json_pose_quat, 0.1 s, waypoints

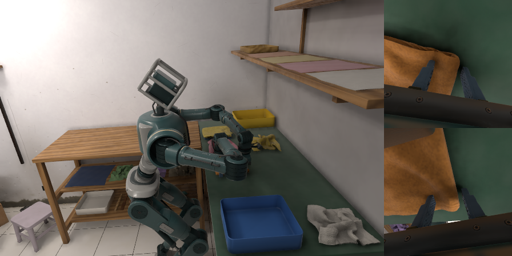R 314 -66 23, 0 15 -99, -8 -99 -15, 50. L 440 -74 22, 1 15 -99, -8 -99 -15, 50. Base. Camera 100 -1181 723, 6 93 -36, 99 -10 -7
{"right": {"position": [0.314, -0.066, 0.023], "rotation": [0.075, -0.996, 0.040, 0.001], "gripper": 0.050}, "left": {"position": [0.440, -0.074, 0.022], "rotation": [0.075, -0.996, 0.041, -0.004], "gripper": 0.050}, "base": [0.000, 0.000, 0.000]}

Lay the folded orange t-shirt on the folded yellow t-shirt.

{"right": {"rotation": [0.071, -0.997, 0.044, 0.000]}, "left": {"position": [0.440, -0.074, 0.021], "rotation": [0.069, -0.997, 0.041, -0.003]}}
